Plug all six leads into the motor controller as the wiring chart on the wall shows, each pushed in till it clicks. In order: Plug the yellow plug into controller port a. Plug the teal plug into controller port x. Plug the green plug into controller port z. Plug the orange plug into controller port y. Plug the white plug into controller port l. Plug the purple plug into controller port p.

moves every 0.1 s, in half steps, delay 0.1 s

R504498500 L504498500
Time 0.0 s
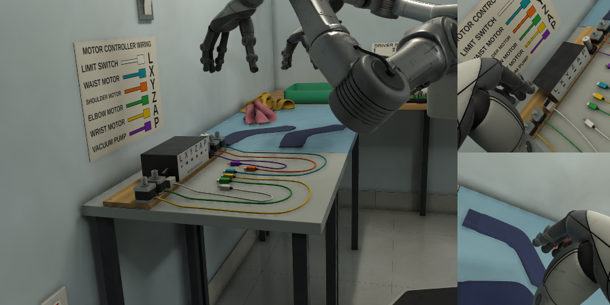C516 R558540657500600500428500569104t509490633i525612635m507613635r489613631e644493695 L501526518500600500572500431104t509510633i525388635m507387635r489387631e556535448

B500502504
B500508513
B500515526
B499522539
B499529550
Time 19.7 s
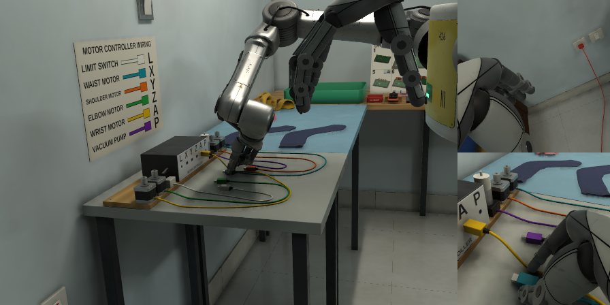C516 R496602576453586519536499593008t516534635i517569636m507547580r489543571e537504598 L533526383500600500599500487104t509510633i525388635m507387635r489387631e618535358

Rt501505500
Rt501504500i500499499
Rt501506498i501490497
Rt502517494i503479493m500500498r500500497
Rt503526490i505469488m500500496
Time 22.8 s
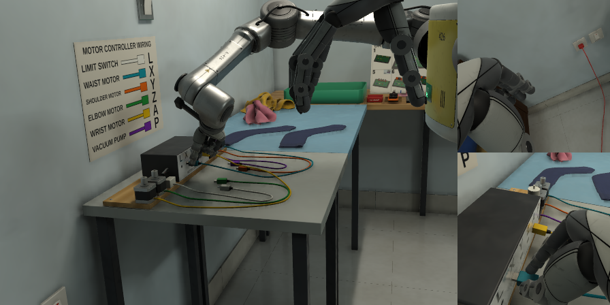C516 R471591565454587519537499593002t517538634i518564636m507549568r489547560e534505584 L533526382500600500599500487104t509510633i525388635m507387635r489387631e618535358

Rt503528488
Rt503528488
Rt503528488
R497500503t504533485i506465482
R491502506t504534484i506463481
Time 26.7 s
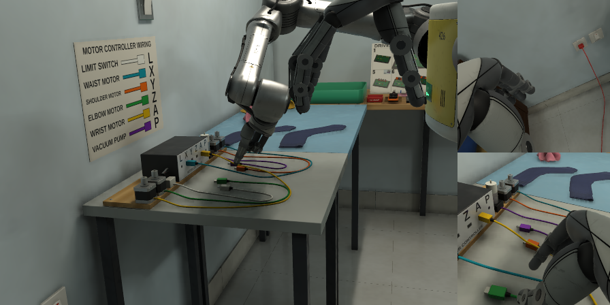C516 R502587553453587515530499595015t515528634i517573635m507547580r489543571e536496584 L533526383500600500599500487104t509510633i525388635m507387635r489387631e618535358

R449522512500484500500
R453536512500484500500
R469546510
R491548510
R502542506501498502500
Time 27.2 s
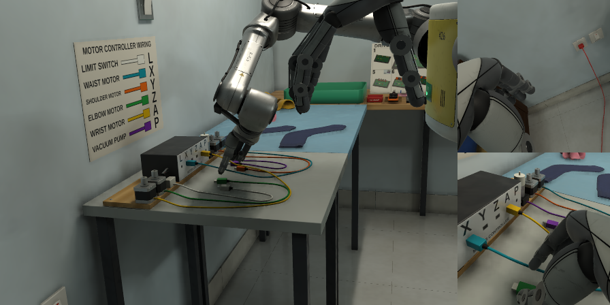C516 R490595555452587509519500598015t515528634i517573635m507547580r489543571e535500585 L533526383500600500599500487104t509510633i525388635m507387635r489387631e618535358

R505532502
R503516501i499499500
hold
hold
hold
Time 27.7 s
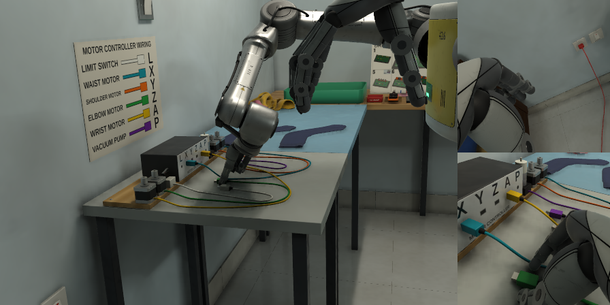C516 R490602556451587509518500598015t515529634i516573635m507547580r489543571e534505584 L533526382500600500599500487104t509510633i525388635m507387635r489387631e618535358

Rt501504500i500497500
Rt501505500i500495500
Rt501505500
Rt501505500i501495500
Rt501505500i501495500
Rt501505500i501495500
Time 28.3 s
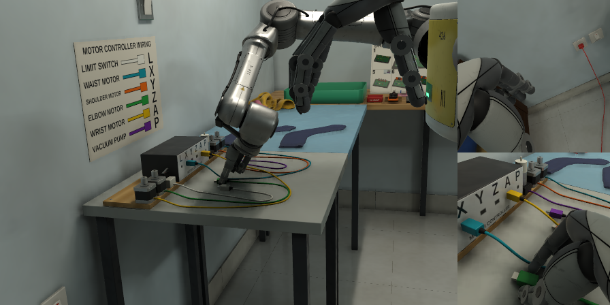C516 R490602556451587509518500598006t516534634i517567636m507547580r489543571e534505584 L533526382500600500599500487104t509510633i525388635m507387635r489387631e618535358

Rt501505500i500495500
Rt501507498i501493498r500500499
Rt502519494i503482494m500500497r500500497
Rt503529489i505472488
R503490501t504531488i505471487m500500496r500500497
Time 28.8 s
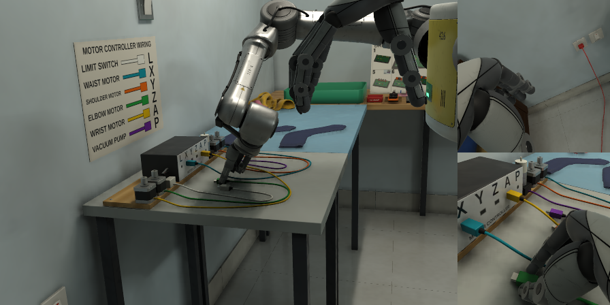C516 R490602556451587509518500598002t516537635i518563636m507547578r489543569e534505584 L533526383500600500599500487104t509510633i525388635m507387635r489387631e618535358

R503472501t504530488m500500497r500500497
R501450504t503527490i505474489m500500497r500500497
R500432506t502519494i503482494m500500497r500500497
R495432521500506500500t502515495i503486495m500500497r500501497
R487444548500512500500t502515495m500500497r500501497
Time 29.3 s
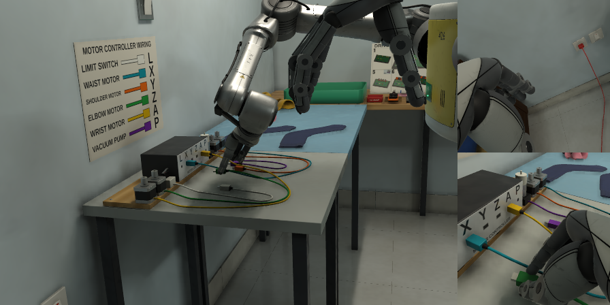C516 R490593556451587509518500598002t516537635i517563636m507547574r489543565e535499586 L533526383500600500599500487104t509510633i525388635m507387635r489387631e618535358

R478466571500516500500t502518494i503482493m500500497r500501497
R475486583500518500500t502516495i502485495m500500497
R474502581500518500500t502516495m500500497r500501498
R475512572501516502500t502516495i502485495m500501498
R482520552501512502500t501515495m500501498r500502499
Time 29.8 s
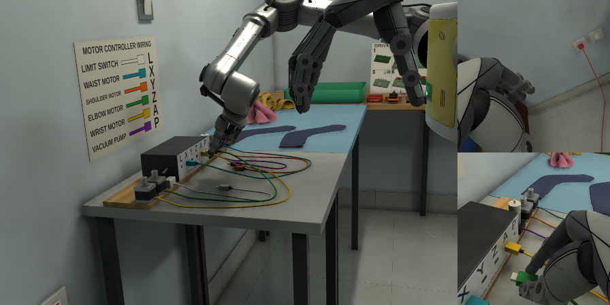C516 R484586575453587517533500594002t516537635i518564636m507547569r489545561e539495599 L533526383500600500599500487104t509510633i525388635m507387635r489387631e618535358

R489528526t502517495i502483494
R495524509t501515495i501484494
Rt501515495
Rt502515495
R503498501t502516495
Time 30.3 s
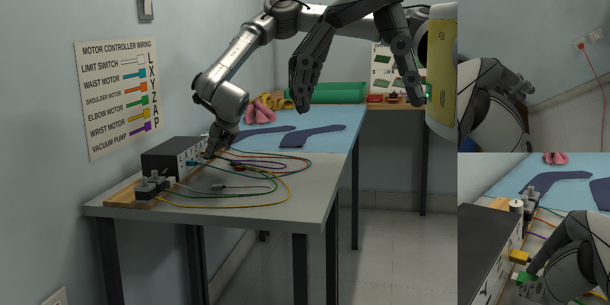C516 R481591581453587519537500593003t516537635i517563636m507548567r489547560e539499599 L533526382500600500599500487104t509510633i525388635m507387635r489387631e618535358

Rt502516495i503485495
Rt501516495
R499498503t501516495
R491498504500498500500t501516495
R487498505500496500500t501516495
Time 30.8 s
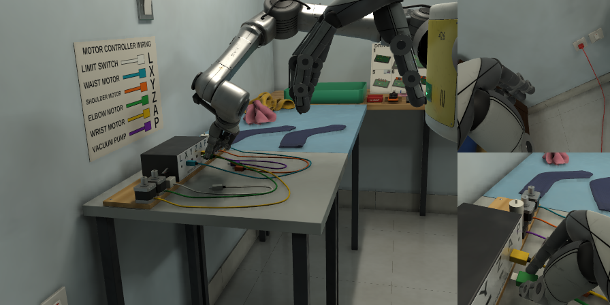C516 R481591581453586519536500593003t516537635i518563636m507548567r489547560e538499599 L533526383500600500599500487104t509510633i525388635m507387635r489387631e618535358

R489498504t501516495
R491498506t501516495
R493498505500500500500t501516495
R495498504t501516495
R495498504t501516495
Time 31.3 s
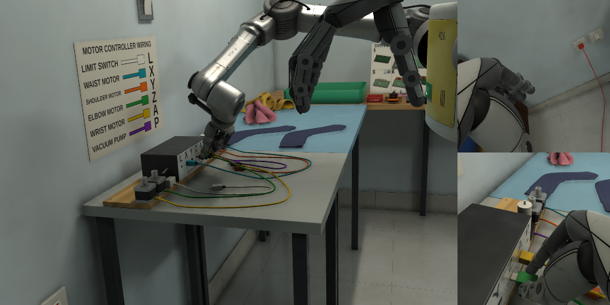C516 R478591582454587518535499594003t516537635i518563636m507548567r489547560e538500599 L533526383500600500599500487104t509510633i525388635m507387635r489387631e618535358

R495500504t501516495
R495500504t501519494i502482493
Rt502521493i503479492
Rt502524491i504476490
Rt502527490i504474489
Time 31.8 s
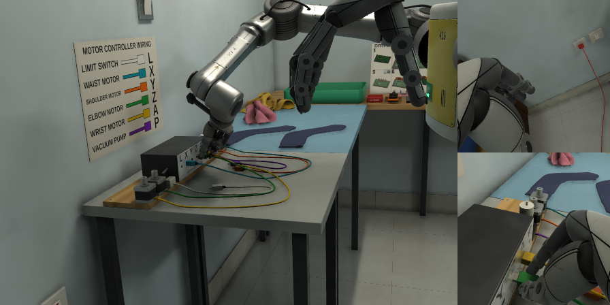C516 R477591582454587518535499594002t516537635i518563636m507548567r489547560e538500599 L533526382500600500599500487104t509510633i525388635m507387635r489387631e618535358

R495500504t504535484i507466483
R491502506t504536483i507465482
R486502508t504536483i506464481
R482504509t503536483
R484504508t503535483
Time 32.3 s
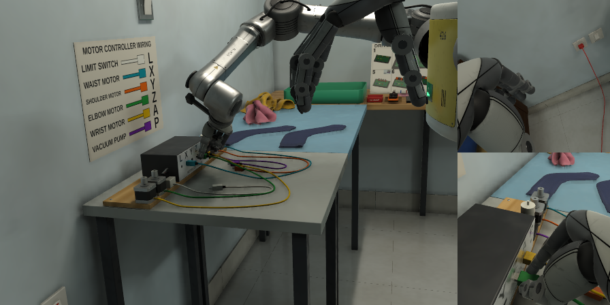C516 R476591582454587518535499594002t516538634i517563636m507548567r489547560e538501598 L533526382500600500599500487104t509510633i525388635m507387635r489387631e618535358

R488504507t503535483
R494500507t503535483
R500500504t504536483
R503498503t504536483
R505498502t504536483
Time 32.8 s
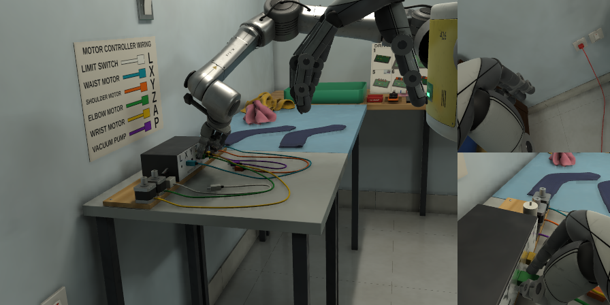C516 R476591582454587518535499594002t516538634i517563636m507548567r489547560e538501598 L533526382500600500599500487104t509510633i525388635m507387635r489387631e618535358

R505498502t505536483
R505498502t505536483
Rt503529488i505471487
Rt503523492i504477491
Rt503527490i504474489
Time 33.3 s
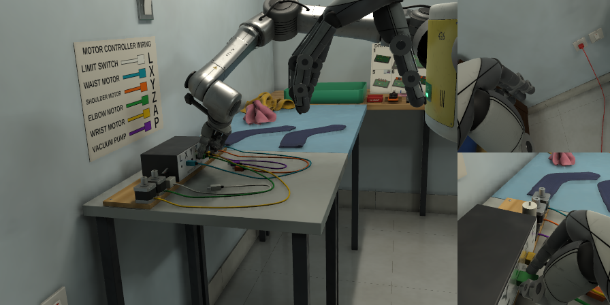C516 R476591582453587518535499594002t516538634i520564636m507548567r489547560e538500599 L533526383500600500599500487104t509510633i525388635m507387635r489387631e618535358

Rt502514496i500485495
R496498501t500499500i495498499
R496498501i497500500
Rt500500499i499501499
R503488501t500500499i499501499
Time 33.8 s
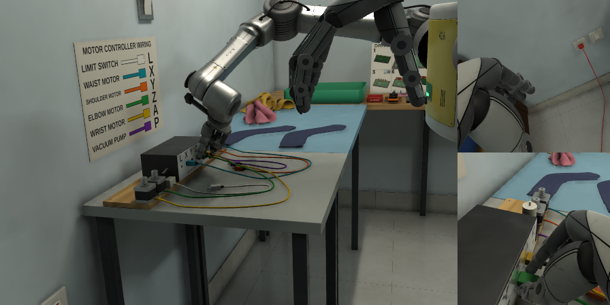C516 R476591582453587518535499594005t516535635i518565636m507548567r489547560e538500599 L533526382500600500599500487104t509510633i525388635m507387635r489387631e618535358

R511470500
R531460496t500496500i499504500m500500501
R559464492t499493500i499507500m500500502r500498505
R582480491i499507500m500499507r500497507e512470515
R595498490i499504500m500499505r500497507e511476511
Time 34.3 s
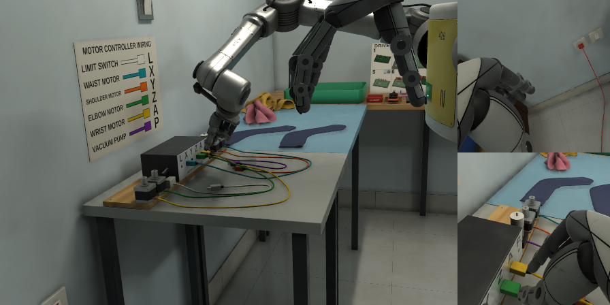C516 R487584581453586518535500594014t515530634i517572636m507548570r489544565e541493602 L533526383500600500599500487104t509510633i525388635m507387635r489387631e618535358

R601510490m500499508r500499506e507492512
R605512489e504500511
R601512490m500500505r500500503e502500506
R593510491e499500498
R579510493m500500502
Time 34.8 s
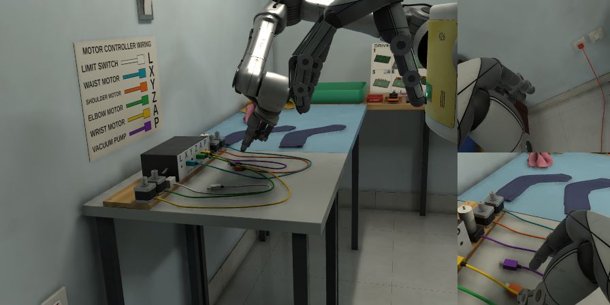C516 R512586577452586518534500594015t515529634i516573636m507547579r489543571e543490605 L533526383500600500599500487104t509510633i525388635m507387635r489387631e618535358

R561508495499502498500
R538506498
R517502500
hold
hold
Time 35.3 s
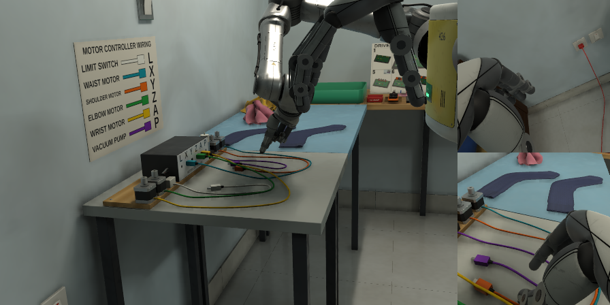C516 R521587576453587518535500594015t515528634i516573636m507547580r489543571e542491605 L533526383500600500599500487104t509510633i525388635m507387635r489387631e618535358

R486502514500504500500
R469504525500508500500
R452506536500512500500
R441508541500514500500
R446522538500512500500
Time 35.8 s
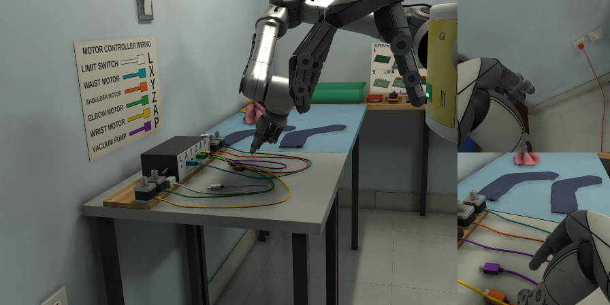C516 R511589583455587522543499590015t515528634i516573636m507547580r489543571e543493608 L533526383500600500599500487104t509510633i525388635m507387635r489387631e618535358

R460534529500508500500
R477540511499504503500
R489540494499502503500
R492528480
R490518476
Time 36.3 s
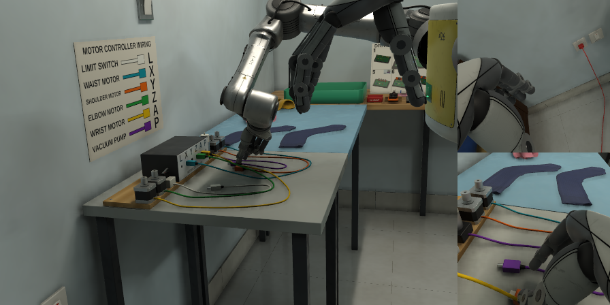C516 R504598585456587524547500588015t515528634i516573636m507547580r489543571e541500607 L533526383500600500599500487104t509510633i525388635m507387635r489387631e618535358

R493516483
R498520494
R503514501
hold
hold
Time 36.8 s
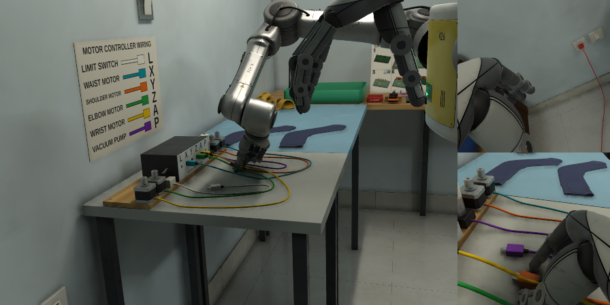C516 R503602582456587523547500588015t515528634i516573636m507547580r489543571e539504603 L533526383500600500599500487104t509510633i525388635m507387635r489387631e618535358

hold
Rt500503500i500495499
Rt501504500i501494499
hold
Rt501504500i500496500
Rt501504500
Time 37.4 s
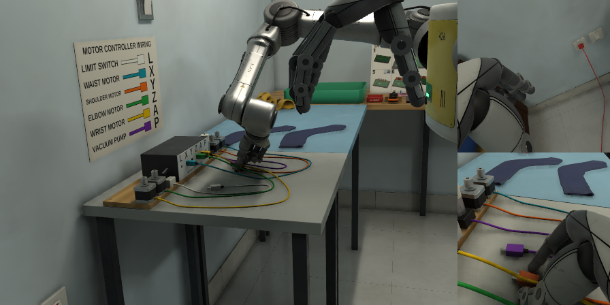C516 R503602582456587523547500588009t515532634i517567635m507547580r489543571e539504603 L533526382500600500599500487104t509510633i525388635m507387635r489387631e618535358

Ri500497500
Rt501504500i501496500
Rt501504500
Rt500502500i499501500
R501502502t501510497i501492497m500500499r500500499
